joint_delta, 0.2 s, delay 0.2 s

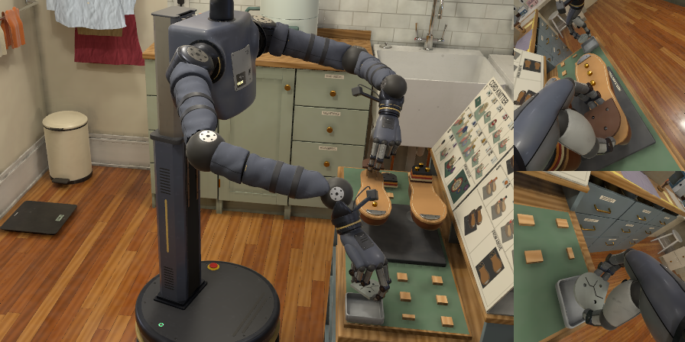R joints 61 54 -69 67 48 -54 50, 661 -475 84, 0 0 -100, 89 -46 0, 54, tips 15 11 124, 24 81 126, 7 80 125, -10 43 56, -22 42 51. L joints 76 24 -80 82 95 -59 -18, 548 -22 177, -12 -3 -99, -28 96 0, 53, tips 15 -13 124, 23 -80 125, 7 -80 125, -10 -43 56, -22 -42 51. Torso joints 709. Base. Camera 877 -1618 923, -36 82 -44, 91 41 3

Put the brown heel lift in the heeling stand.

R500500500500500500500486t501524496i499489499m500486496r500499500l501499501 L487498497494493509492485t501481497i499509499m500510498r500501501l501500500 B500500500
